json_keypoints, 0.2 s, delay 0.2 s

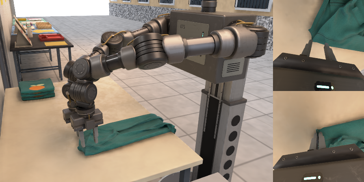R 631 -85 16, -4 0 -100, -100 -4 4, 4. L 629 63 57, -4 0 -100, -100 -4 4, 40. Base. Camera 831 863 583, -42 -83 -36, -90 45 1
{"right": {"points": [636.8, -85.4, 136.0, 643.5, -84.4, 15.6, 619.5, -85.3, 16.6]}, "left": {"points": [633.9, 62.9, 176.8, 598.4, 61.7, 58.2, 658.6, 64.0, 55.5]}, "base": [0.0, 0.0, 0.000]}

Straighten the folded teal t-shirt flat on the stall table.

{"right": {"points": [636.9, -85.5, 132.8, 641.7, -84.5, 12.5, 621.7, -85.2, 13.4]}, "left": {"points": [609.3, 72.8, 179.9, 570.3, 75.4, 62.5, 630.1, 69.0, 58.0]}}
